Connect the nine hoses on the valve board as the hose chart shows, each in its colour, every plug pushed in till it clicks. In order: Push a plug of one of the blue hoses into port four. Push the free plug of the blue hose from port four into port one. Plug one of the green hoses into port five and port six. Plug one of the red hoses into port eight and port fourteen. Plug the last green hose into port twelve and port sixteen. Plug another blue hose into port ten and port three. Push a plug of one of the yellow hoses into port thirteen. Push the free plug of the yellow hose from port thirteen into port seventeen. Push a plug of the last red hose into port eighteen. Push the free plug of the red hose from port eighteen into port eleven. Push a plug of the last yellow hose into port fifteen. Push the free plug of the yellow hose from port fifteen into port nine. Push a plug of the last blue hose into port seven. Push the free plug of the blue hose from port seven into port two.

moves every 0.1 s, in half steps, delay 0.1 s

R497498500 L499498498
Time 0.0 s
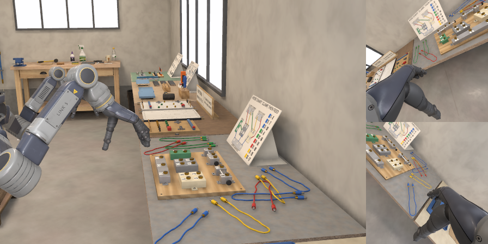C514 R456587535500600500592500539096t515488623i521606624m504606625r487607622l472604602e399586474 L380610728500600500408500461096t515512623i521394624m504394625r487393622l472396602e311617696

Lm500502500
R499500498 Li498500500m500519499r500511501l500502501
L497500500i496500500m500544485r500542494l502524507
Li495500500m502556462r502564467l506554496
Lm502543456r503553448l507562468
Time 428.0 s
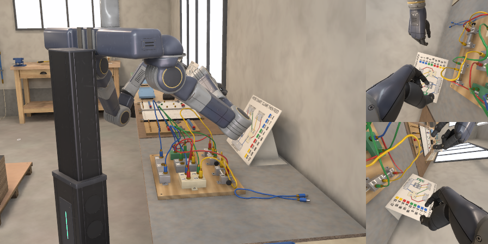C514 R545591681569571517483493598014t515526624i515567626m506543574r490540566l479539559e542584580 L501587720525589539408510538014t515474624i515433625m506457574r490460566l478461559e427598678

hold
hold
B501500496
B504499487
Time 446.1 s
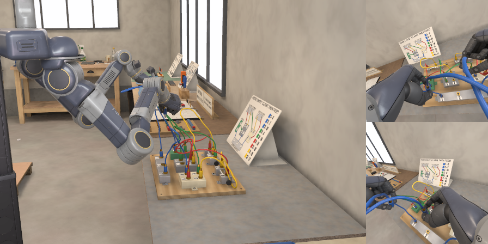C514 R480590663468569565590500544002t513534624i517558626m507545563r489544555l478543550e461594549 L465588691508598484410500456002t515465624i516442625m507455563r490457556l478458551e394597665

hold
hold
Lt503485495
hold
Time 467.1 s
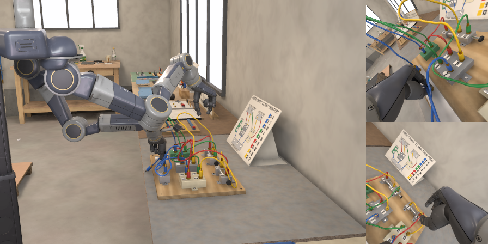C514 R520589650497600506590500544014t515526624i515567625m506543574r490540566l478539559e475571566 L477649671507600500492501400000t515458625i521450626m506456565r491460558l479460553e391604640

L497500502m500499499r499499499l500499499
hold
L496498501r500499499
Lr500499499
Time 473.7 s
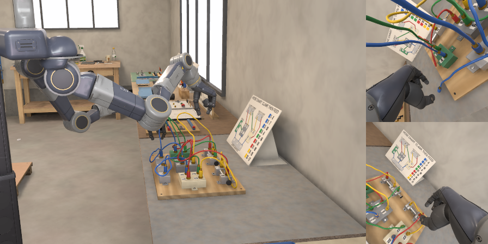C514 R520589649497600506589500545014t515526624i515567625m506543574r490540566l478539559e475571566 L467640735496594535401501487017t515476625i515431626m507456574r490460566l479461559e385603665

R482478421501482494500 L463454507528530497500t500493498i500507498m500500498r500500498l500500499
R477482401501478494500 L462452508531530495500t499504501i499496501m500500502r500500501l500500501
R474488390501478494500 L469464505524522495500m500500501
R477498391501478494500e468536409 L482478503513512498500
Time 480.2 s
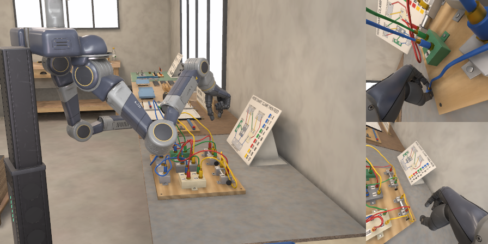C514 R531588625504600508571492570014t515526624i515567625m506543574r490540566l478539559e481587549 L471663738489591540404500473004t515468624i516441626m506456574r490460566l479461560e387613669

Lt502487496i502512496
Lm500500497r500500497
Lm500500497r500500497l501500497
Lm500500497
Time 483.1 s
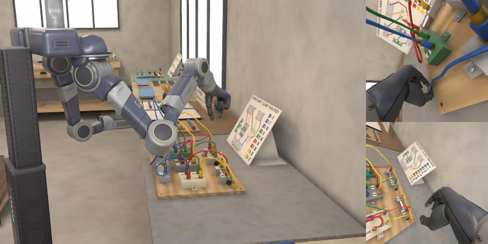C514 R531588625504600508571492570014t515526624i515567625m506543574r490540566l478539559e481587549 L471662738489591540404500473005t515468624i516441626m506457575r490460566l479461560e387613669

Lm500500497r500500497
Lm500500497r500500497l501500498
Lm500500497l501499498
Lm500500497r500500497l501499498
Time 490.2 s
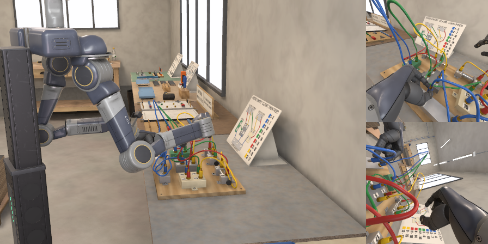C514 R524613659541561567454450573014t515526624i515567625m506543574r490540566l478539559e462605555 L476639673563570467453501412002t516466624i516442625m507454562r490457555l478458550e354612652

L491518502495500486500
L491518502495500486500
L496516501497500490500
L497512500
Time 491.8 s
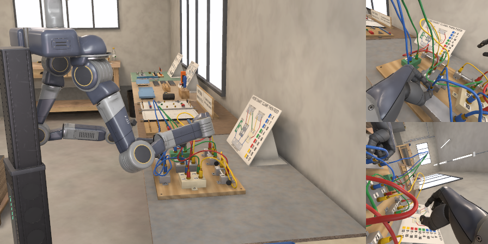C514 R524613659541561567454450573014t515526624i515567625m506543574r490540566l478539559e462604555 L475645673571561465453503412000t516464623i517443625m507455563r490457555l478458550e350611649

L496520498
L496520498
hold
hold
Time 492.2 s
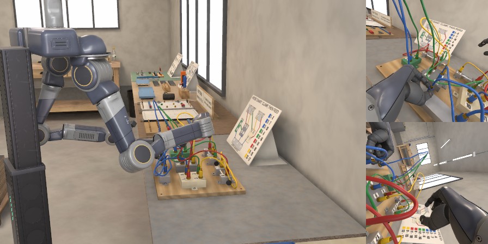C514 R524613659541561567454450573014t515526624i515567625m506543574r490540566l478539559e462604555 L475647674572560465454504412000t516464623i517443625m507455563r490457555l478458550e350611649

hold
L499504496504500512500t501484494i503517493
L504496495508500521500t500501500i500501500
L507494492513500528500t500502500i499499500
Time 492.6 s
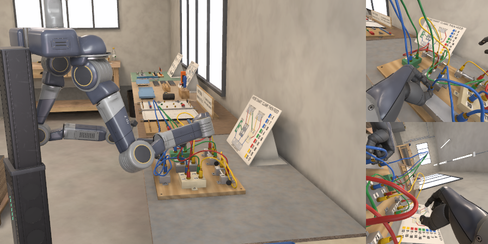C514 R524613659541561567454450573014t515526624i515567625m506543574r490540566l478539559e462604555 L475646673568565466453503412001t516465623i518443625m507455563r490457555l478458550e351611649

L508492491515500534500t500502500i499498500
L508486491518500539500t501502500i500498500
L508478491522502543500
L508476494524500547500i500500499
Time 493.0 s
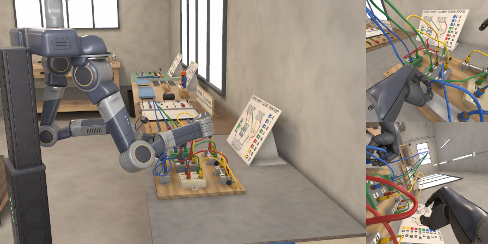C514 R524613659541561567454450573014t515526624i515567625m506543574r490540566l478539559e462604555 L476645673549584476453502412006t516468624i517439626m507455563r490457555l478458550e358614655

L506480495524500549500i499500499
L505488496524500549500m500501502r500501502l500501501
L505494496522500546500t498498501i499503501m499501511r500503511l501503509
L502496496514500529500i500503501
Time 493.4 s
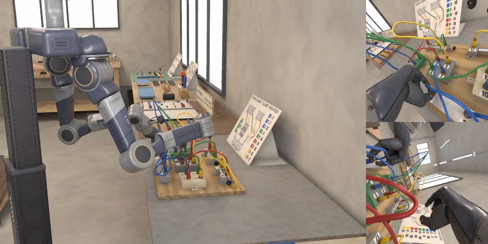C514 R524613659541561567454450573014t515526624i515567625m506543574r490540566l478539559e462604555 L477642672515599493452501412006t517468624i516439625m507456564r490458557l478459551e379614667

Lt498497500i500504500
Lt500495500i501507500
Lt500495500
Li500501499
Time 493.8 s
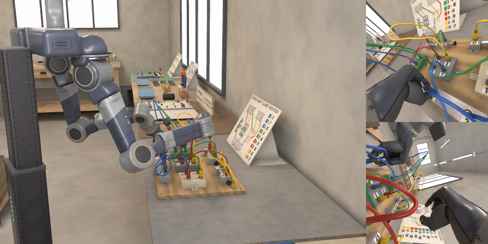C514 R524613659541561567454450573014t515526624i515567625m506543574r490540566l478539559e462605555 L477642672506600497452501412000t515465624i516443627m506456574r490460566l479461559e387613670

Li501507498
Lt501493497i502511496m500500499r500499498l500500499
Lt501489496i502516495m500500497r500500497l501500497
Lt502487495i503517494
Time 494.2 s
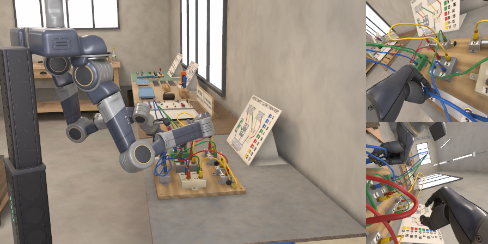C514 R524613659541561567454450573014t515526624i515567625m506543574r490540566l478539559e462605555 L477642672506600497452500412000t515464625i516445626m506456573r490460565l479461559e387613670

Lm500500497r500500497
L496508501m501500497r500500497l501499497
L494514499t501487496m501500497r500500497
L493522498m500500497r500500497
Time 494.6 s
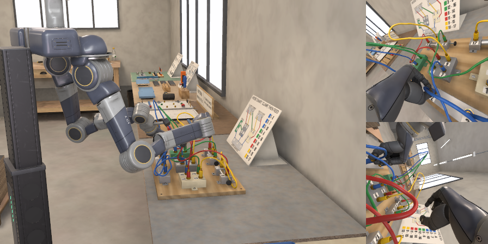C514 R524613659541561567454450573014t515526624i515567625m506543574r490540566l478539559e462605555 L477642672507600497452501412000t515464624i518446626m506456569r490460562l479461555e387613670

L493528498m500500497r500500497l500500498
L492534499
L489538498m500500497r500499497l500500498
L486542498t501488496i500513495m500500497l500499499
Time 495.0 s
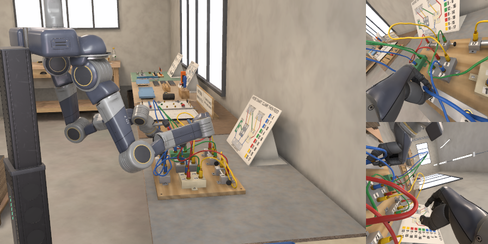C514 R524613659541561568454450573014t515526624i515567625m506543574r490540566l478539559e462604555 L477643672509600498452502412000t515464624i519447626m506456566r491460559l479460553e386613669

L486544498t501492498i499509497m500499498r499499499
Lm500500501r499499501l500499501
L486542498
hold
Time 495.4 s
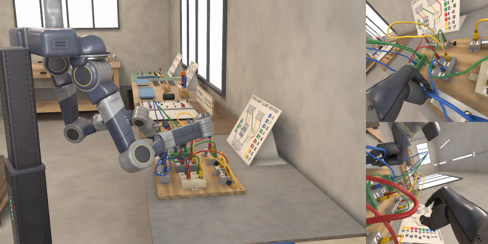C514 R524613659541561567454450573014t515526624i515567625m506543574r490540566l478539559e462604555 L478645672509600498452503412000t513465624i516447626m506456565r490459558l479459552e385613669

Lm500500502r500500501l500500501
L486532495t502493499i501507498
R499490498 L492514496t500498499i500503499m500499500
R499478496 L497498500t500501500i500499500m500500499r500500499l500500499
R499462488 L498492501t500503500i500499500
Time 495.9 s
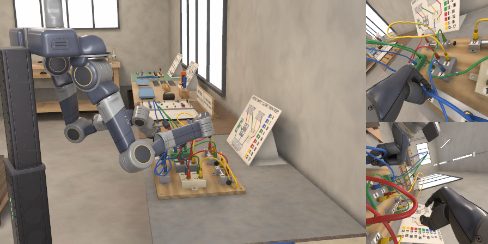C514 R524613659541561567454450573014t515526624i515567625m506543574r490540566l478539559e462604555 L477644672508600497452502412000t513464625i516446626m506456567r490459559l478459554e386613669

R499448481 L494488502t501503500i500497500
R497440475e515484479 L485478503t500504500i499496500
R496440471e515482477 L476468508t501509500i499486499m500500502r500500502l500500502
R497444462e508486477 L466454508t501506500i499488499
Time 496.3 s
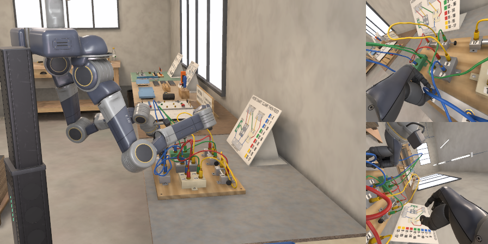C514 R524603655541561567454450574014t515526624i515567625m506543574r490540566l478539559e464602551 L477642673506600497452500412004t513468625i516443626m506456566r490459558l478459553e386613670

R497448455e502490476 L461446504t501503500i499492499m500502505r500501506l501502505
R493450450e497490472 L464458504t501500500
R491452447 L465476506i500501500m500502504r500501505l501501504
R493454446 L456476508m500500502r500500502
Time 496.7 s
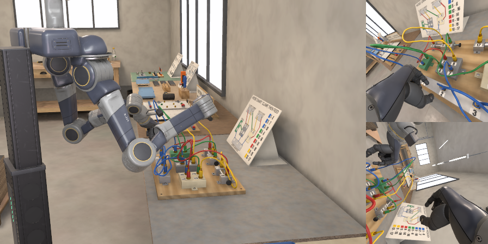C514 R524591646541561567454450574014t515526624i515567625m506543574r490540566l478539559e464600545 L469632674507600497452500412014t514474625i515432625m507458570r490460563l479461557e383614669

R493458450 L443470510m500500502r500500502l500500502
R494468465 L440464509m500499502
R493478478 L443458510
R496490491 L454448509
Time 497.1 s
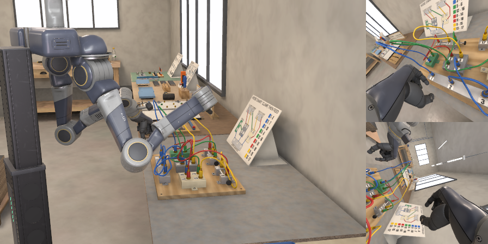C514 R523583636542561567454450574014t515526624i515567625m506543574r490540566l478539559e463598541 L460627676507600497452500412013t515474625i515433625m507458572r490460566l479461559e375615665

L465438506m500499501
L472434506
L475438503
L481454501e534498492
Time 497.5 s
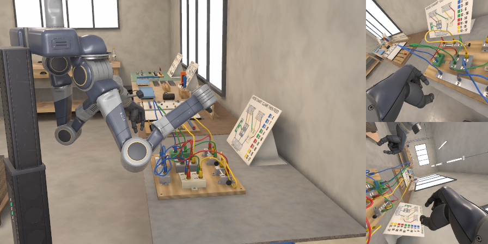C514 R522581634541561567454450574014t515526624i515567625m506543574r490540566l478539559e463598540 L450612677507600497452501412014t515474625i515433625m507457574r490460566l478461560e377615666

L487470502e521500465
L490482500e513500461
L493490500e507500475
hold
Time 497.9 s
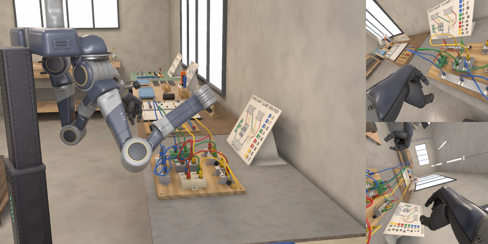C514 R522581634541561567454450574014t515526624i515567625m506543574r490540566l478539559e463598540 L447605678506600497452500412014t515474625i515433625m507457574r490460566l478461560e382614662

hold
hold
hold
hold
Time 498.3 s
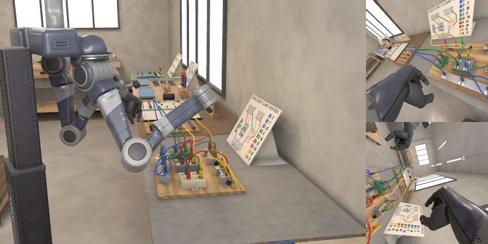C514 R522581634541561567454450574014t515526624i515567625m506543574r490540566l478539559e463598540 L447605678506600497452500412014t515474625i515433625m507457574r490460566l478461560e383614661

hold
hold
hold
hold
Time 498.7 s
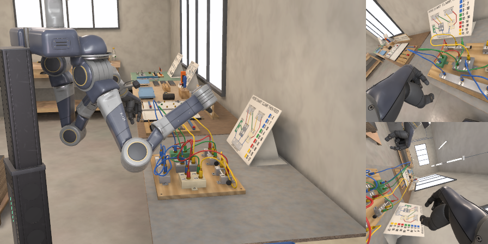C514 R522581634541561567454450574014t515526624i515567625m506543574r490540566l478539559e463598540 L447604678506600497452500412014t515474625i515433625m507457574r490460566l478461560e382614661

hold
hold
hold
hold
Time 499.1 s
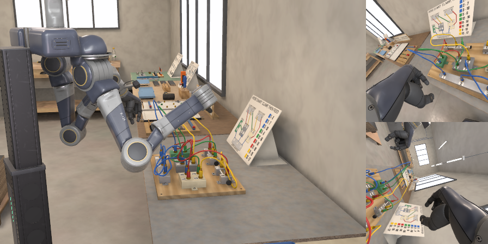C514 R522581634541561567454450574014t515526624i515567625m506543574r490540566l478539559e463598540 L447605678506600497452500412014t515474625i515433625m507457574r490460566l478461560e382614661

done
